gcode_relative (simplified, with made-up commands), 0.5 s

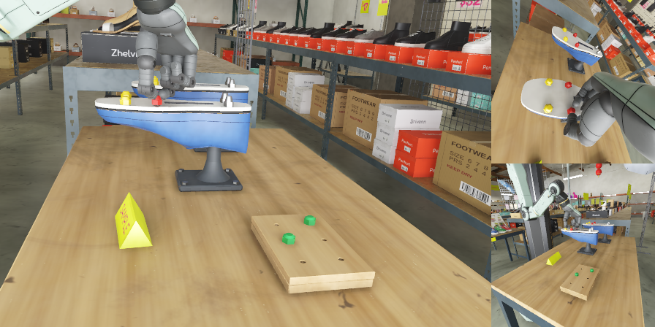R 211 394 166, 8 -11 -99, -59 80 -14, 8, tips 22 37 129, 24 76 131, 8 52 89, -14 49 80. Base. Camera 932 64 297, -77 56 -29, 57 82 6

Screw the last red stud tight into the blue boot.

G91 G1 X-0.1 Y-0.9 Z-2.7 A-0.5 B-0.2 C-9.4 S1.2
M100 (thumb) 0.0 3.9 0.0
M100 (index) 0.5 -4.2 0.3
